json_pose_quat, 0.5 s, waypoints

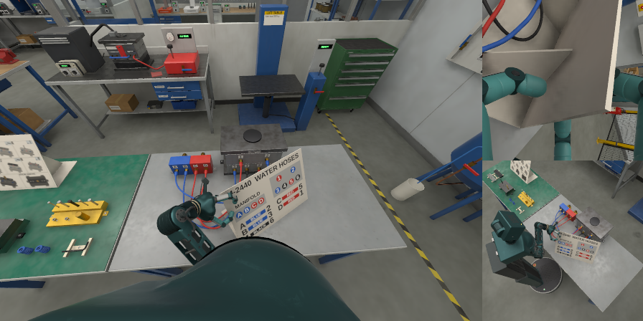R 350 102 200, 41 -77 -48, -61 -63 48, 37, tips 0 -27 137, 23 13 137, -24 14 136. Base. Camera 104 17 800, 61 14 -78, 22 -98 0
{"arm": {"position": [0.350, 0.102, 0.200], "rotation": [0.374, 0.835, -0.211, 0.343], "gripper": 0.037, "thumb": [0.000, -0.027, 0.137], "index": [0.023, 0.013, 0.137], "middle": [-0.024, 0.014, 0.136]}, "base": [0.000, 0.000, 0.000]}

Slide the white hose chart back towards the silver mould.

{"arm": {"position": [0.349, 0.100, 0.200], "gripper": 0.020, "thumb": [0.000, -0.020, 0.137], "index": [0.013, 0.008, 0.137], "middle": [-0.016, 0.010, 0.136]}}
